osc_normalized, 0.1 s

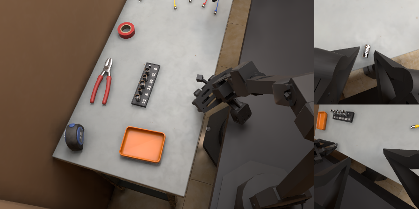R 313 -92 144, 27 51 -81, 56 -77 -30, 66. L 270 192 19, 43 -24 -87, -49 -87 0, 30. Camera 235 586 735, 19 -40 -89, -95 -29 -8

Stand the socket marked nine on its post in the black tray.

[0.000, 0.000, 0.000, 0.000, 0.000, 0.000, -1.00, -0.002, -0.002, -0.008, 0.001, -0.001, -0.011, 0.18]
